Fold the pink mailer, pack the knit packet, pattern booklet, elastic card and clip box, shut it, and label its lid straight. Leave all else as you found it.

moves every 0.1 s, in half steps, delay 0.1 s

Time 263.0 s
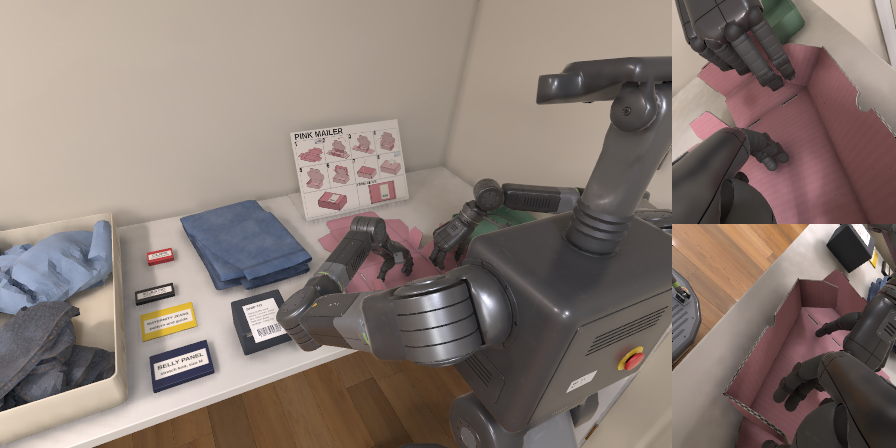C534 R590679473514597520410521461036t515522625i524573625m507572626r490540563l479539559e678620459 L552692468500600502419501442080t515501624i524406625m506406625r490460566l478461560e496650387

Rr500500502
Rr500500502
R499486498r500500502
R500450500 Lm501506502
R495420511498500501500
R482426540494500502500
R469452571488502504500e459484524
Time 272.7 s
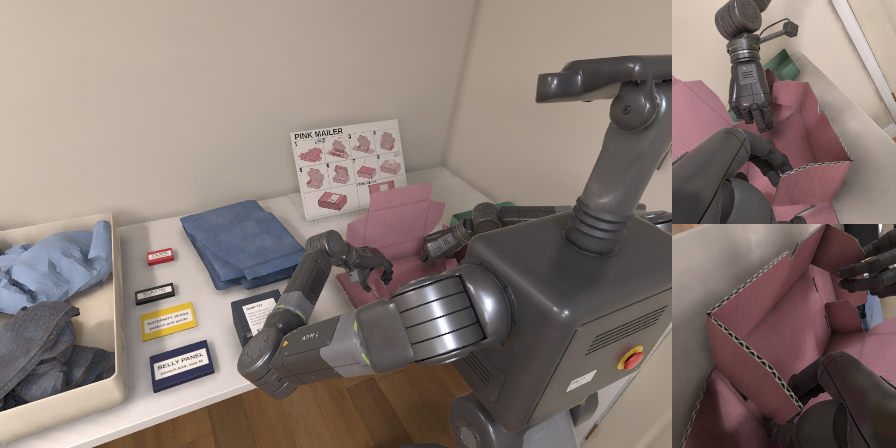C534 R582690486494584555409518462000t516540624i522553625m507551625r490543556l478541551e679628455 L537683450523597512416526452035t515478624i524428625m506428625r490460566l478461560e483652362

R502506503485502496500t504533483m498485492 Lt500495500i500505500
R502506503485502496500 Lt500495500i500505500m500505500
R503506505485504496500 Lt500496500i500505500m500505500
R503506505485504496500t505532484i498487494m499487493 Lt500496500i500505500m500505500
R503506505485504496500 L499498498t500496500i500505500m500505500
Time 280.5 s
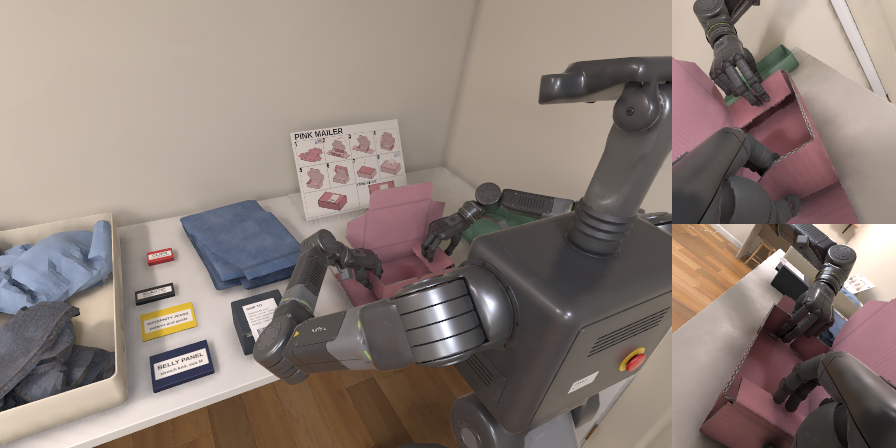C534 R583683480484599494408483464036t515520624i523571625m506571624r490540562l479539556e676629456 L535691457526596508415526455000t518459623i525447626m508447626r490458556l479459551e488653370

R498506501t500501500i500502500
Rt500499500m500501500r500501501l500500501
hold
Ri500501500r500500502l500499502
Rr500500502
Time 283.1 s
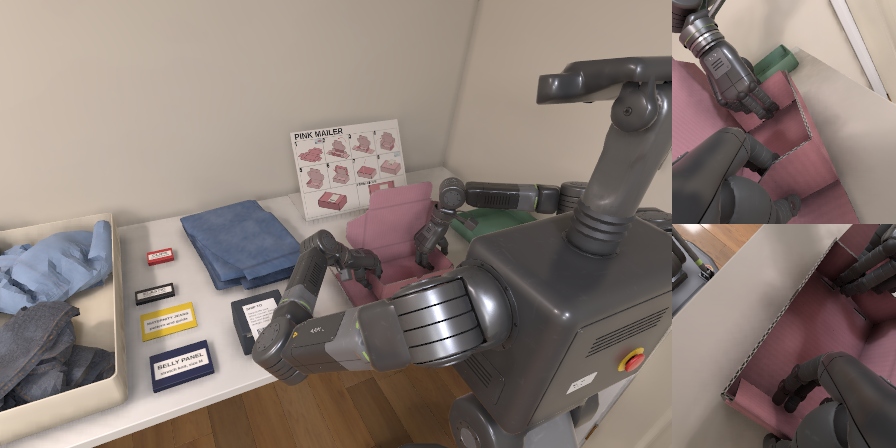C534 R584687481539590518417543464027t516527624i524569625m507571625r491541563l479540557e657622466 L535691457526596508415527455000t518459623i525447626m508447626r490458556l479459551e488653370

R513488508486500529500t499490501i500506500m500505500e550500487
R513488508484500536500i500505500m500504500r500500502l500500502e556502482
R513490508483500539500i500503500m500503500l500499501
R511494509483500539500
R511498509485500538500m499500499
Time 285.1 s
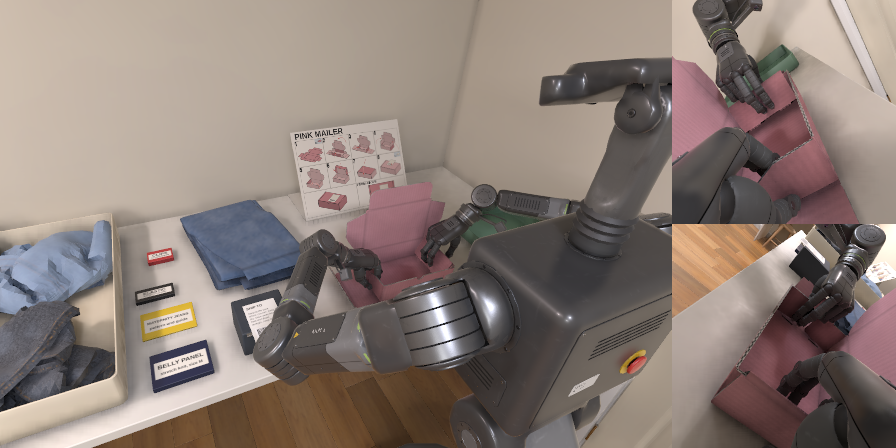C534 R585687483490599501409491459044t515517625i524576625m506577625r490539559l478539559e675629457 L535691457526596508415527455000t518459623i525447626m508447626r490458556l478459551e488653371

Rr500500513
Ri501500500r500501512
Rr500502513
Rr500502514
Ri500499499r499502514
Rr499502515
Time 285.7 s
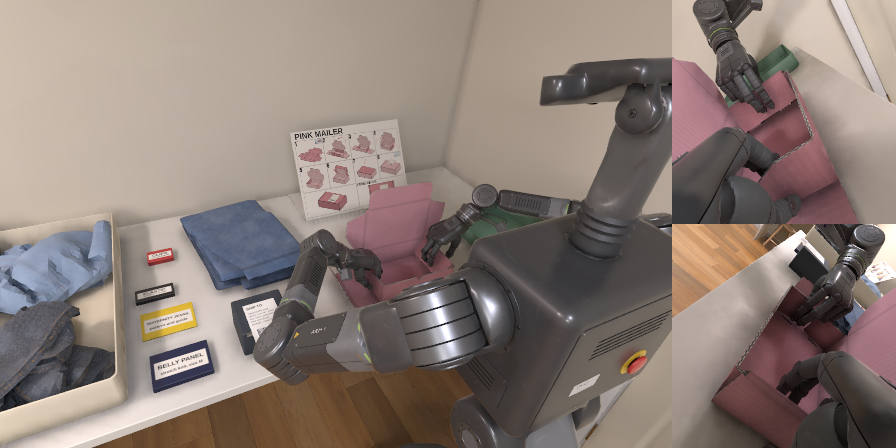C534 R585687483490599502409491460044t515517625i524577626m506577625r491539562l479539559e675629457 L535691457526596508415527455000t518459623i525447626m508447626r490458556l478459551e488653371

Ri499499499r499503515
Ri499499500r499504515
Rr499505515
hold
hold
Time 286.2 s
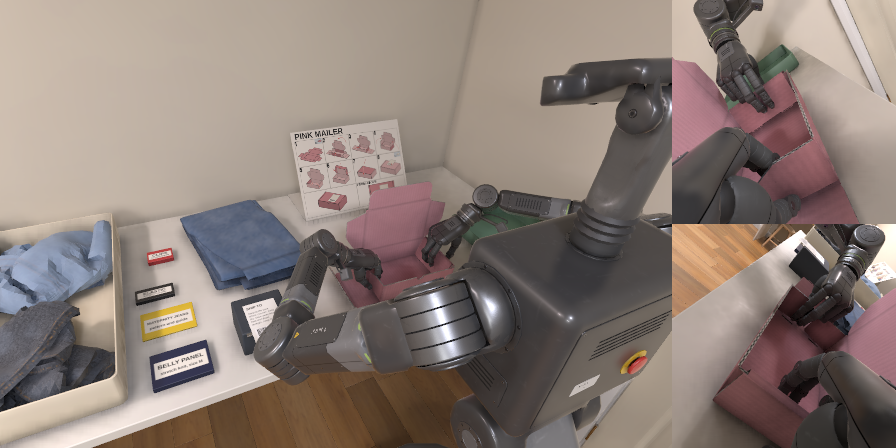C534 R586687483490599502409491460044t515517625i523576625m506577625r490540566l479539559e675629457 L535691457526596508415526455000t518459623i525447626m508447626r490458556l478459551e488653371

R502536499t500505499i500496500m500496500r500501504
R502530499490500493500t500506499m500495500r500500501
R500526500t500505500i500496500r500500499
R502518499491500494500t500503500i500502500m500495500r500499501
R503512500t500503500m500495500
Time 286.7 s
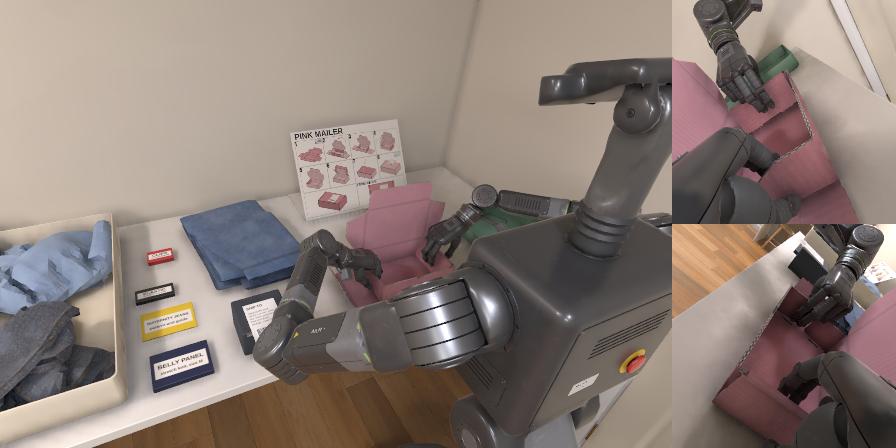C534 R585687483490599500409491460035t515523624i523572625m506572625r490541563l479539559e675629457 L535691457526596508415527455000t518459623i525447626m508447626r490458556l479459551e488653371

R503508500t500504500m501500500
R500506500m500501500
R500504500t500503500
R500502500t500503500r500500502
R500502500t500503500
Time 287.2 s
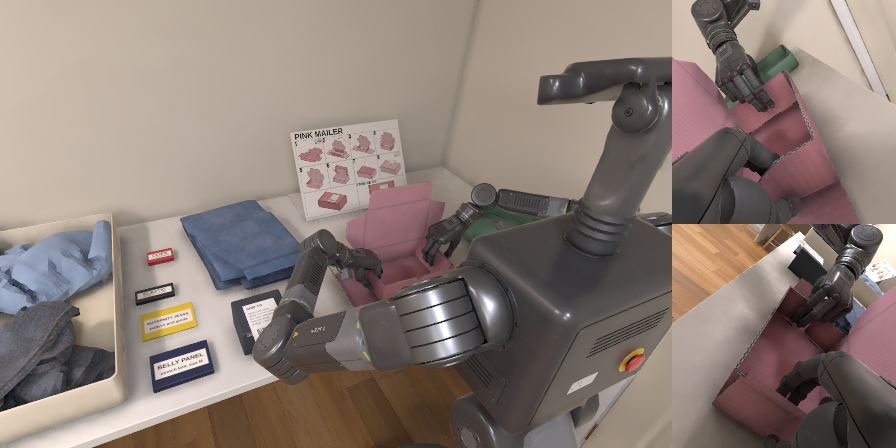C534 R585686482491600498409491460032t515527624i524576625m506573626r490540565l479539559e675629457 L535691457526596508415527455000t518459623i525447626m508447626r490458556l479459551e488653370

Rt500503500
R497502500t500503500
Rt500503500
hold
Rt500502500
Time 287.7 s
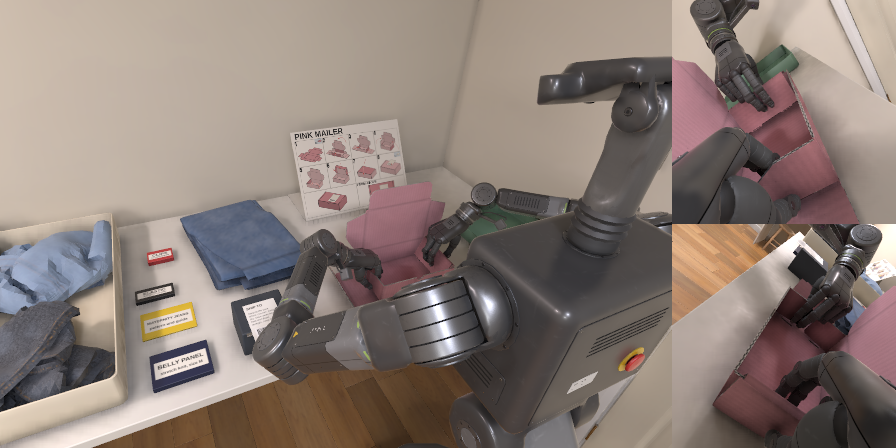C534 R586686482491600497409491460027t515532624i524576625m506573626r490540565l479539559e675629457 L535691457526596508415526455000t518459623i525447626m508447626r490458556l479459551e488653370

Rt500503500
hold
Rt500503500
Rt500503500
R498508501t501511496i500494499m500493498r500500499l500500499
R498516501t502522491i499488498m500487496r500500497l501500497
R497524500t503525489i499487498m500486495
R497530500t502523490m500490497r500500497l501501497
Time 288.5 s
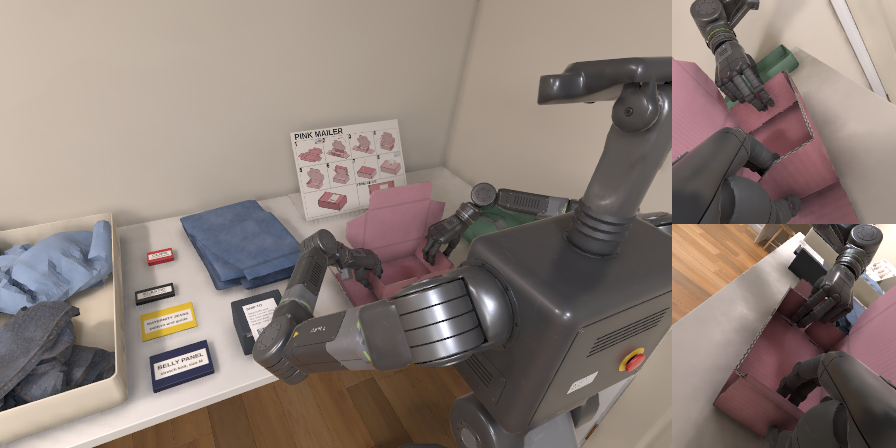C534 R586686482491600498409491460018t516536624i523570624m506569625r490541564l479539558e675629457 L535691457526596508415526455000t518459623i525447626m508447626r490458556l479459551e488653370

R497536500498500497500t501520492i500498500m500496499r500501498l501501497
R497538500497500495500t501519493m500497499r500501498e490506503
R496538498t501518493r500501498l500500498
Rr500500499l500500498
Rt501518494i500501500m500499500r500499499
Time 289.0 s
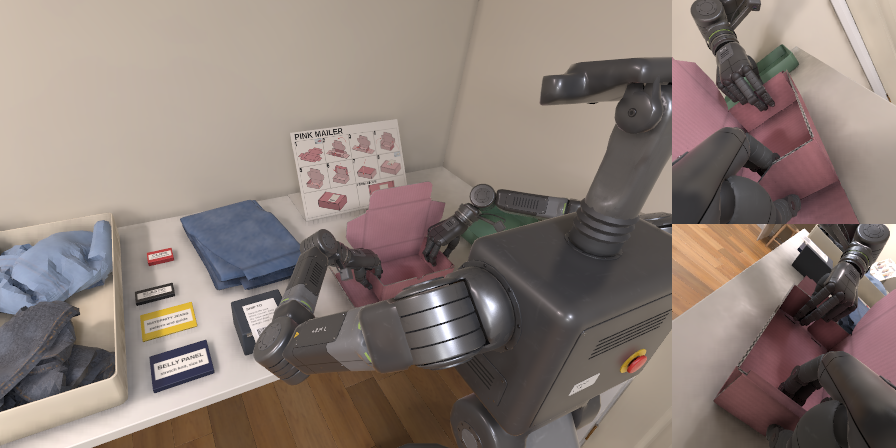C534 R585687482492600500409493459011t516536624i523564624m506562622r490545559l479540554e674628458 L535691457526596508415526455000t518459623i525447626m508447626r490458556l478459551e488653371

Rt501518494l500501498
Rr500499499
R502534499493502497500
Rt501519493r500499499l500501499
hold
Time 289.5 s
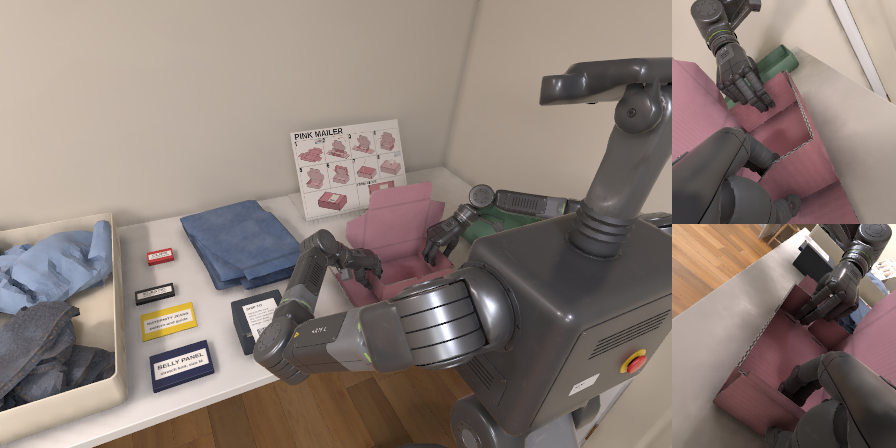C534 R585688482493600501409494459014t516535624i523565624m506562623r490545557l479541551e673628458 L535691457526596508415527455000t518459623i525447626m508447626r490458556l478459551e488653371

hold
R502530499t502529488i499495499m499494498r500498499l500500501
R502526499t504539479i499489496m499488495
R502522499491502501500t505540478i499489496
R503518500491502504500t505542478i499490497m500489495l500501500
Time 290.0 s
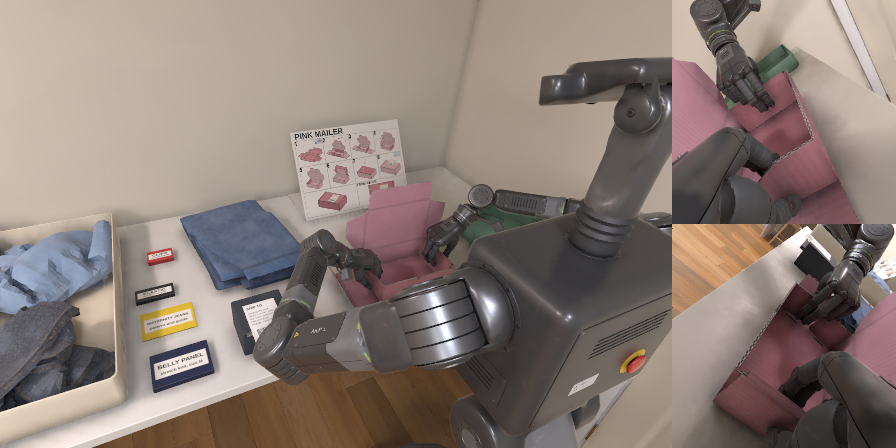C534 R585688482494600501409495458008t516535624i522559622m506558622r489545557l478541552e673628458 L535691457526596508415527455000t518459623i525447626m508447626r490458556l479459551e488653371

R503512500t505541477i499494498r500499499
R502508499
hold
Ri500494498
Rt505539478
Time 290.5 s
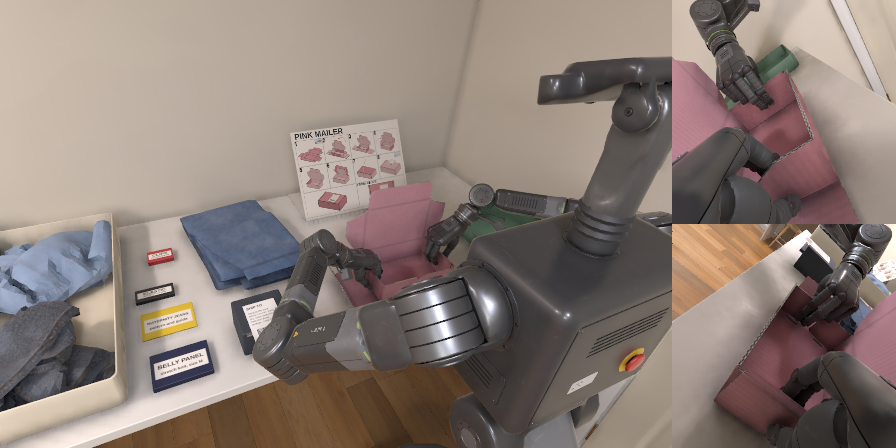C534 R585687482493600500410493458005t516537624i522557622m506557621r489545558l478542551e674628458 L535691457526596508415526455000t518459623i525447626m508447626r490458556l479459551e488653370

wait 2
R500516500492504503500i499494497
R500520500493504505500
R502526499494504502500
R502528499494504499500
R500530500494504495500t505540477i499495498
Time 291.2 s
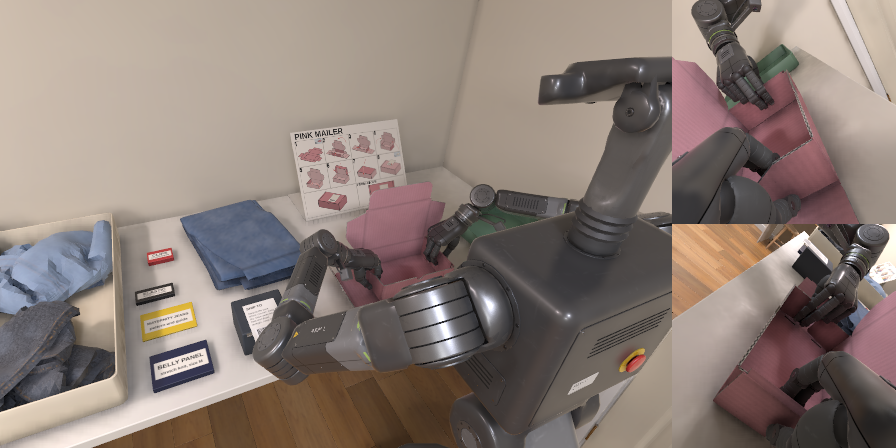C534 R585687483491600500410492458005t516537624i522557622m506556621r489545558l478542551e674628457 L535691457526596508415526455000t518459623i525447626m508447626r490458556l479459551e488653370

R499530498494504492500
R499532498496504491500
R499532498496504491500
hold
hold
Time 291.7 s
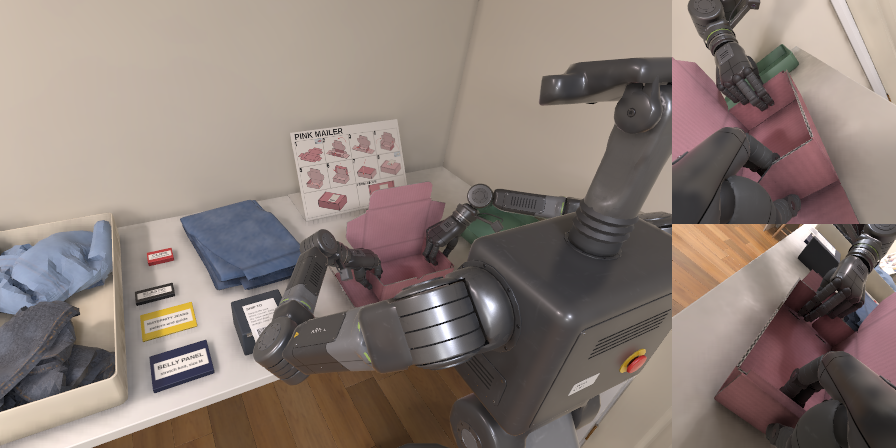C534 R585688483497600503409499459004t517537624i522557622m506556621r489544556l478542551e673628458 L535691457526596508415526455000t518459623i525447626m508447626r490458556l478459551e488653371

hold
Rt502522491i500497499m499496498
Rt500501500i500499500m500499500r500500501
Rt500499500i500501500m500501500r500500501
Rt500499499i500502500m501502500r500500501
Rt500500499i500503500m500503500
Rt500500499i500504500m500504500r500501501
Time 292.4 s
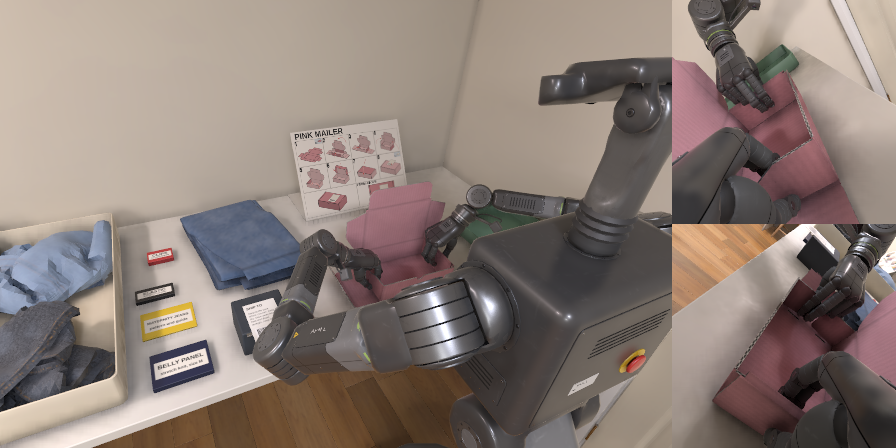C534 R584688482497600503409498459011t517532624i522558622m506558621r490544555l478542551e672628459 L535691457526596508415527455000t518459623i525447626m508447626r490458556l479459551e488653371

Rt500499499
Rt500500499i500501500m500501500
Ri500498500m500499500r499501503
Ri500496500r499501504
Ri500496500
Rt500502500
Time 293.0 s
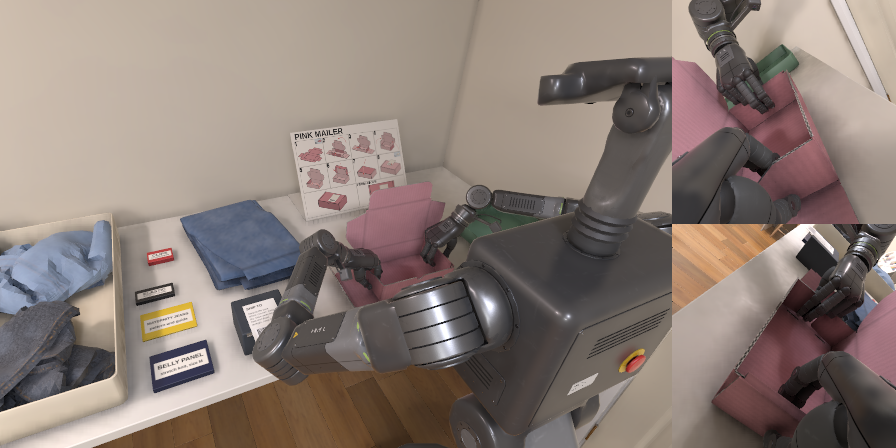C534 R584688482496600503409498460014t517530623i522559622m506560621r489544554l477542551e673628458 L535691457526596508415527455000t518459623i525447626m508447626r490458556l479459551e488653371

Rr500502504
Rr500501504
hold
Rt500502499
R507528500r499502504
Rt500503499r499502505
hold
R507526500t500499499i500504501m500503501r500501506l500499501
R507508500492502496500t499489501i501513503m500511503r500500511l500499502
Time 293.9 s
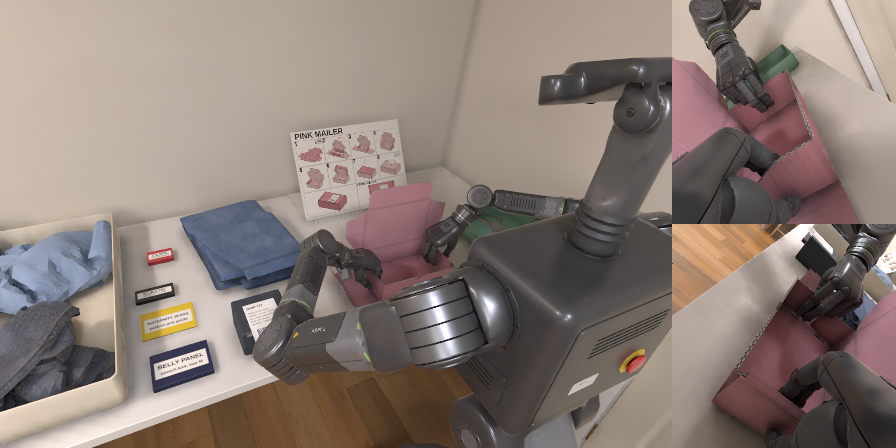C534 R584688482496600503408498460011t517532623i522557622m506560621r489544555l477542551e673628458 L535691457526596508415527455000t518459623i525447626m508447626r490458556l479459551e488653371

R504488499492504499500t498480501i501520503m500518504r501498512l501498505
R503470500491504501500t499479501i501522502m500520503r500500512l501499503
R500460500494504502500i501515501m500514502r500502509l502497504
R498466501497504502500t500494500i501509500r500499504l501499503
Ri501503500m500503500r500497498l501499503
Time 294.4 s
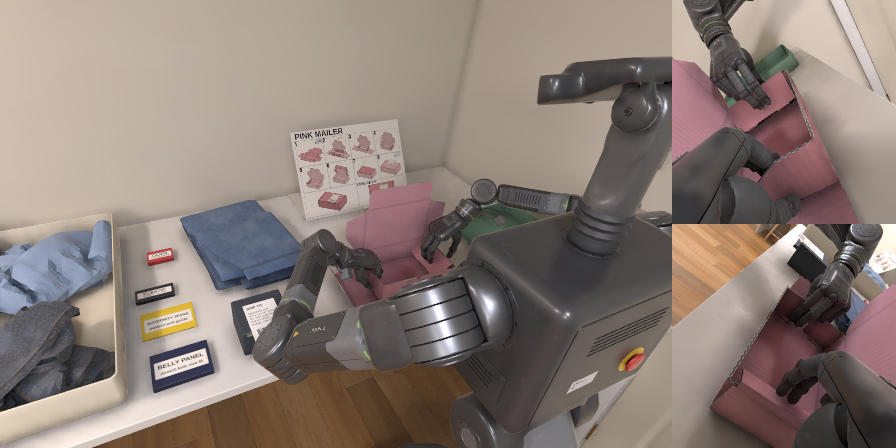C534 R586682482495600499407496462057t515510624i523582625m506582625r490544570l479539557e675626458 L535691457526596508415526455000t518459623i525447626m508447626r490458556l479459551e488653370

Ri500501500
Rr500498496l500500501
hold
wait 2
R499502506
hold
